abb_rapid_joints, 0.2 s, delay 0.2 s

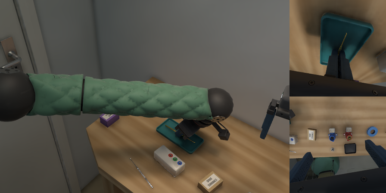R joints 70 60 -69 101 -99 95 -142, 782 -421 260, 0 0 -100, 0 -100 0, 110. L joints 66 -4 -84 51 45 -99 132, 896 -137 22, 12 45 -88, -97 25 0, 3. Torso joints 828. Camera 281 -340 746, 65 35 -67, 48 -88 1
T_ROB_R: MoveAbsJ [70.4,60.3,-69.4,100.8,-99.2,94.8,-141.7], vmax, fine, tool0;
T_ROB_R: g_MoveTo 110.0;
T_ROB_L: MoveAbsJ [65.7,-4.4,-84.0,51.3,45.0,-99.3,132.1], vmax, fine, tool0;
T_ROB_L: g_MoveTo 2.8;
Set_torso [827.7];

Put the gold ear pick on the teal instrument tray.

T_ROB_L: MoveAbsJ [65.6,-4.6,-84.2,50.9,45.1,-99.1,132.0], vmax, fine, tool0;
T_ROB_L: g_MoveTo 0.0;
